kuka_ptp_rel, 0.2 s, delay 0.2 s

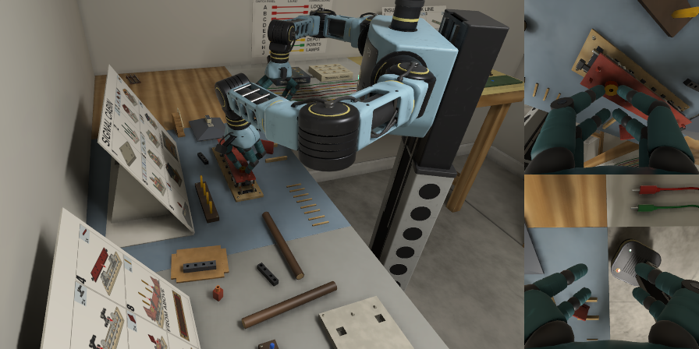R joints 79 58 -78 130 -93 95 44, 363 -178 100, 0 0 -100, -89 -46 0, 57, tips 19 -37 119, 19 36 119, -19 36 119, -19 -36 119. L joints 92 60 -99 115 -80 77 26, 404 181 69, -11 -21 -97, 89 -45 0, 14, tips 19 14 131, 19 -16 131, -19 -9 129, -19 9 129. Torso joints 682. Base. Camera 283 959 588, 8 -81 -58, -99 -13 4

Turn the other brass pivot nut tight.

R: PTP_REL {A1 0.00, A2 0.02, A3 0.00, A4 0.05, A5 -0.01, A6 -0.01, A7 0.03}
R: GRIP(56.6)
L: PTP_REL {A1 -0.27, A2 -2.83, A3 0.30, A4 -1.13, A5 -1.97, A6 4.99, A7 -21.74}
L: GRIP(0.6)
L: SET_index({index_x 0.0, index_y -1.0, index_z 0.2})
